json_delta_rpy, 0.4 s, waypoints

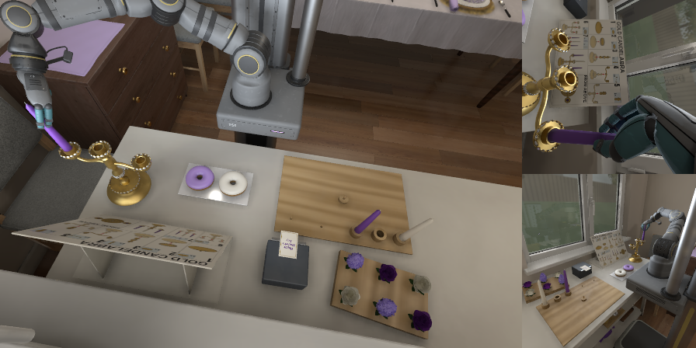R 410 -458 1083, 28 -34 -90, 79 61 1, 10, tips 14 28 104, 18 50 105, 4 50 105. Base. Camera 775 108 1597, -52 -3 -86, -15 99 5

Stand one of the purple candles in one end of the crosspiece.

{"arm": {"position": {"x": -0.1, "y": 0.1, "z": -13.5}, "grip": 0.00, "thumb": {"thumb_x": 0.7, "thumb_y": 7.7, "thumb_z": -2.1}, "index": {"index_x": -0.1, "index_y": -4.8, "index_z": -1.3}, "middle": {"middle_x": 0.4, "middle_y": -3.5, "middle_z": -1.7}}, "base": {"forward": -0.1, "left": 0.1, "turn_left": 0.0}}
